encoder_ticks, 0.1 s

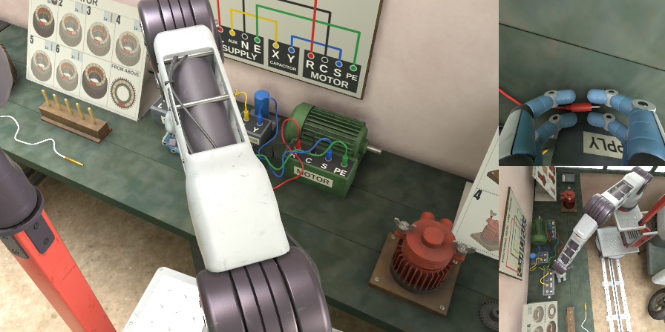R joints -38 72 74 -5 30 -58, 737 411 1, 8 1 -100, -18 98 0, 15, tips 19 -15 131, 18 15 130, -18 15 131, -18 -15 131. Torso joints 545. Base. Camera -11 -83 965, 59 26 -76, 37 -93 -2
1613,2865,2890,1995,2392,1386,15,19,-15,131,18,15,130,-18,15,131,-18,-15,131,545,0,0,2048

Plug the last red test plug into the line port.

1609,2859,2906,1992,2379,1394,9,19,-12,131,18,12,130,-18,12,131,-18,-12,131,545,0,0,2048
